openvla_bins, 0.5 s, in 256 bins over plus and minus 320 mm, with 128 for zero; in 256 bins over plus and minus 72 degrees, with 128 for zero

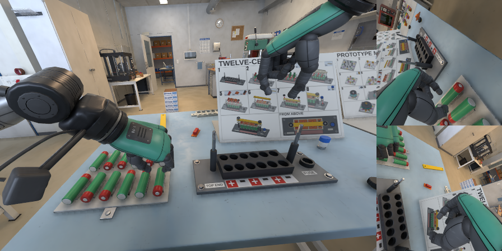R 192 -73 282, 25 77 58, -69 -28 67, 16, tips 15 25 125, 15 69 125, 6 43 74, -9 40 66, -21 39 59. L -73 99 311, -5 65 76, -100 -2 -6, 12, tips 15 -27 124, 15 -66 125, 6 -44 74, -10 -41 66, -22 -39 59. Base. Head 9 4. Camera 269, -6 -90 -43

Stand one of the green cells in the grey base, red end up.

128 128 128 128 128 128 44 128 128 128 128 128 128 128 128 128 128 128 128 128 128 128 130 135 132 129 128 127 34 128 128 128 128 128 128 128 128 128 128 128 128 128 128 128 128 128 128 128 128
